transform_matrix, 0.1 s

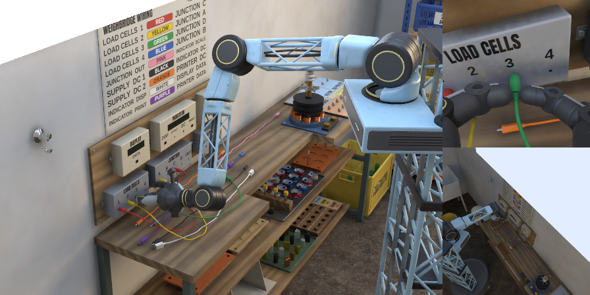R 819 -118 893, 84 -47 -28, -54 -80 -27, 6, tips 0 -16 158, 30 94 177, 0 13 161, -30 94 176. Base. Camera 536 1766 2041, 1 -89 -45, -100 -1 1
matrix: 0.096 -0.538 0.838 0.819 -0.379 -0.798 -0.469 -0.118 0.920 -0.273 -0.280 0.893; gripper: 0.006; thumb: 0.000 -0.016 0.158; index: 0.030 0.094 0.177; middle: 0.000 0.013 0.161; ring: -0.030 0.094 0.176
base: 0.000 0.000 0.000

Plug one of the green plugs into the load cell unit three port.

matrix: 0.099 -0.539 0.836 0.821 -0.382 -0.797 -0.468 -0.120 0.919 -0.273 -0.285 0.893; gripper: 0.009; thumb: 0.000 -0.018 0.158; index: 0.030 0.094 0.176; middle: 0.000 0.015 0.161
